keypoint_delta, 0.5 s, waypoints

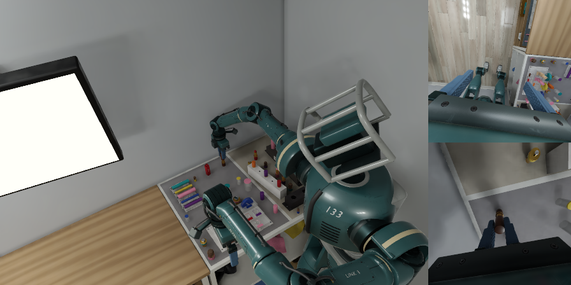R -108 1179 1376, 0 100 0, 49 0 -87, 20. L -76 868 601, 0 100 0, -36 0 93, 110. Base. Camera 1253, -8 62 78, 99 13 0

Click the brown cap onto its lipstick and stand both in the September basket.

R501520501505500489495500507 B500500500
